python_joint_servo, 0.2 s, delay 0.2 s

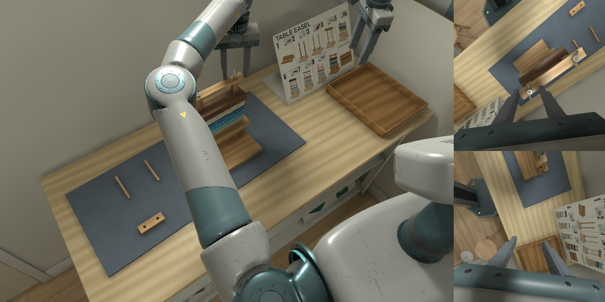R joints 104 50 -86 89 -81 104 145, 633 -366 390, -1 0 -100, 97 -25 -1, 69. L joints 101 7 -92 58 -81 94 37, 736 10 347, 2 -1 -100, 26 97 -1, 54. Torso joints 774. Base. Camera 11 326 1061, 53 -21 -82, -37 -93 -1
right.servo_j([1.816, 0.880, -1.509, 1.557, -1.414, 1.823, 2.530])
right.gripper.move(0.069)
left.servo_j([1.767, 0.120, -1.602, 1.018, -1.411, 1.638, 0.640])
left.gripper.move(0.054)
torso.move(0.774)
base.move(0.000, 0.000, 0.000)

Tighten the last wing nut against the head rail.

right.servo_j([1.818, 0.879, -1.508, 1.556, -1.413, 1.824, 2.530])
left.servo_j([1.796, 0.118, -1.666, 1.011, -1.348, 1.604, 1.609])
torso.move(0.773)
base.move(0.000, 0.000, -0.001)
